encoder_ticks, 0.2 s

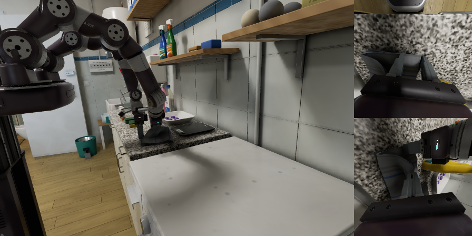R joints -2 47 53 58 78 46 -59, 484 -15 102, 9 70 -70, 8 70 71, 3. L joints -16 58 25 85 4 11 2, 433 76 35, 0 -2 -100, 18 98 -2, 44. Torso joints 876. Camera 233 -906 357, 38 89 -24, 91 -41 -6
2020,2578,2653,2704,2931,2568,1378,3,1861,2713,2329,3017,2095,2174,2067,44,876

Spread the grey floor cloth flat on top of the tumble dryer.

2021,2579,2654,2704,2932,2569,1377,0,1861,2715,2329,3016,2096,2174,2067,44,876
